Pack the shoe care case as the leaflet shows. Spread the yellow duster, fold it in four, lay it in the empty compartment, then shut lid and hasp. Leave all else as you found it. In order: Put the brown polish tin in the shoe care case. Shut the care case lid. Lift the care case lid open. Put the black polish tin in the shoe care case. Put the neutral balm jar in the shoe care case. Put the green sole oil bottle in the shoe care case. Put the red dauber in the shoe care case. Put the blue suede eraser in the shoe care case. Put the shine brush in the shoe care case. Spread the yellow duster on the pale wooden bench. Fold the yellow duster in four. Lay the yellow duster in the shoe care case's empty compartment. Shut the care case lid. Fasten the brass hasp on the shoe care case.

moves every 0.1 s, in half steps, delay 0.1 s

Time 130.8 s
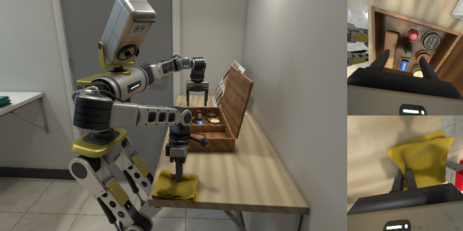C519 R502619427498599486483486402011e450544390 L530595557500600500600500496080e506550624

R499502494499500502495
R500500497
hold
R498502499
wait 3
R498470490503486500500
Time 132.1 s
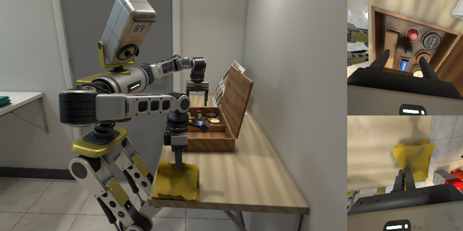C519 R501604423501599489507489401006e442540388 L530595557500600500600500496080e506550624

R512408533495464496500
R514410540494464498500
R517412545494464498500
R520418548495464496500
R525434554495464496500
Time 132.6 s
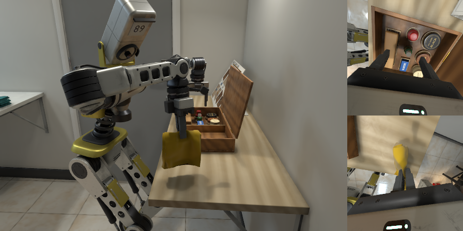C519 R505579433508599486541484410006e446529393 L530595557500600500600500496080e506550624

R533452561495464496490e540462536
R544472570495462493500e549468541
R548486576495464493500e555476543
R553496580495464493500
R553500583496464492500
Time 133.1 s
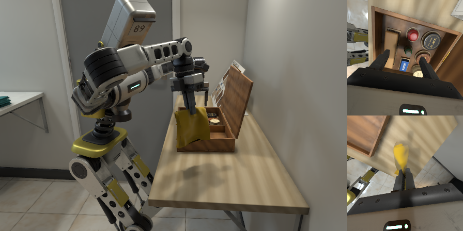C519 R515567450518597486568477430005e459520403 L530595557500600500600500496080e506550624

R553500583496464492500
R553500583495462493500
R553500583495462493500
R553500583498464493500e546498561
R553498583496464492500
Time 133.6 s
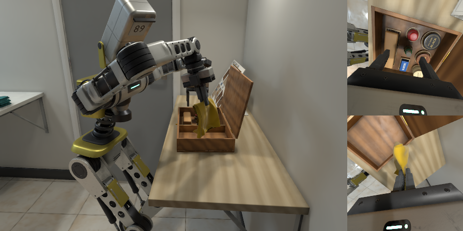C519 R530567473528595489586470459005e475518419 L530595557500600500600500496080e506550624

R553500583496464492500
R552504582496464492500
R548512574496464492500
R533532551497476495500
R520556527
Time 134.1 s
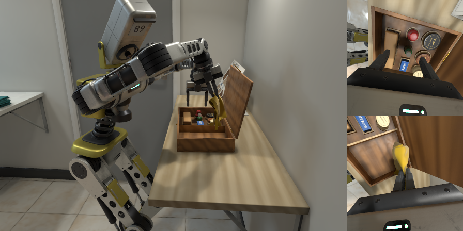C519 R544568496536593497593464491005e486520436 L530595557500600500600500496080e506550624

R512570510501498498500
R505574504
R492570501500500497500
R477566502499500494500
R466564500499500494500
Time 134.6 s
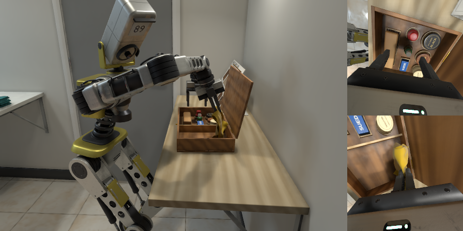C519 R546586500538592498592462495005e491528438 L530595557500600500600500496080e506550624

R460560501499500494500
R456556503499498494500e501506493
R455554501e501506496
R453550500
R452548502500500503500
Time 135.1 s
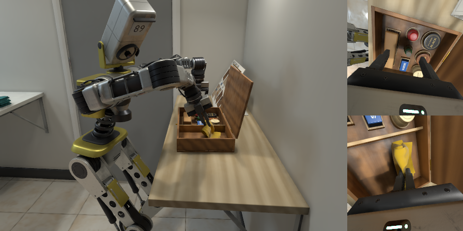C519 R535602500543590498590457495005e491531436 L530595557500600500600500496080e506550624

R453544503
R459538502501500506510
R470524501500500510509
R479510501500500516505
R476506501501500524500
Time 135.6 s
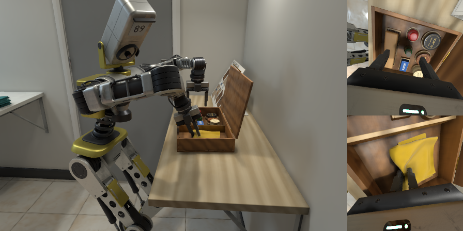C519 R524613501539592498592461495014e492535436 L530595557500600500600500496080e506550624

R470506501502500533500
R467506502502500538500
R467504502502500535506
R475490502502500523500
R486470501
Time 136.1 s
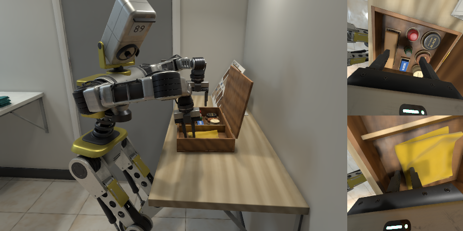C519 R516614501510599500599490494026e493540434 L530595557500600500600500496080e506550624

R494444501
R497424497
R499412486
R497412469499500502514
R494430441e463466451
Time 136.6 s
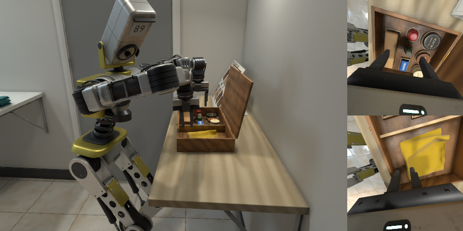C519 R514598500507600500600493494026e490532432 L530595557500600500600500496080e506550624

R495454415500502503511e454480431
R495470402501504506500
R492478400501504506511
R490480399499504504500
R492480397499504504511
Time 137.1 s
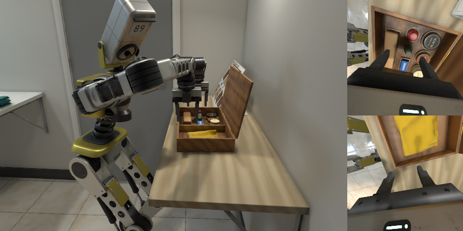C519 R512585478504600500600496492062e477528413 L530595557500600500600500496080e506550624

R493480398499502504500
R492482403499502504507
R494484417e447504464
R495488434499502502500
R497492463499502502500
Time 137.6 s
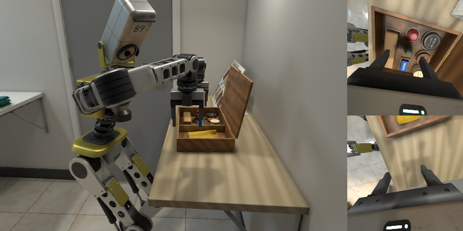C519 R510580451501600501599499490080e460531398 L530595557500600500600500496080e506550624

hold
hold
hold
L500474500
R501500498 L500450500e504482495
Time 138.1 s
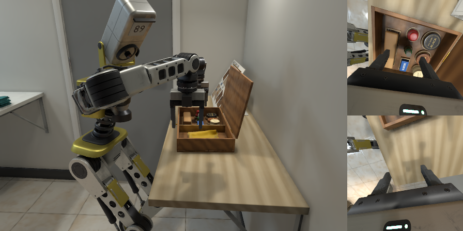C519 R509579447500600500599500489080e458532397 L530595557500600500600500496080e506550624

L500456500e504482495
R500502500 L500476500
hold
L500498500
hold
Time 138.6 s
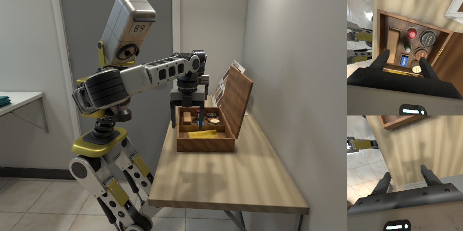C519 R509579446500600500599500489080e458532397 L530586557500600500600500496080e507547623

hold
B500500503
B500500512
L500500500 B500500525
B500500539
R502500501 B500500550
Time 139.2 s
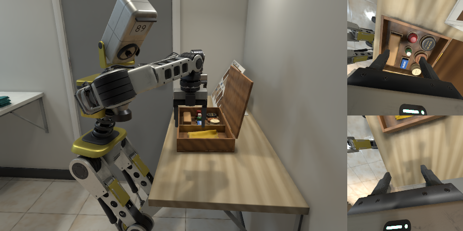C519 R513579451500600500600500494080e462532398 L528586562500600500600500501080e503547626

L499500502 B500500559
B500500566
B500500571
R500500503 B500500574
B500500574
